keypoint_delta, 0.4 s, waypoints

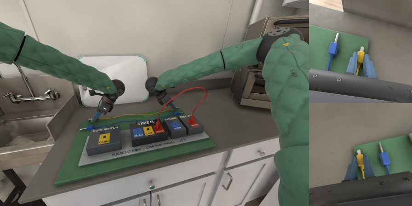R 122 357 667, 62 76 17, 27 0 -96, 15. L -323 359 543, -62 77 -18, -27 0 96, 15. Camera 388, 0 44 90, 100 0 0

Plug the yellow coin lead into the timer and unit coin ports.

R486403496492517439491505472 L502397496537517451521505481
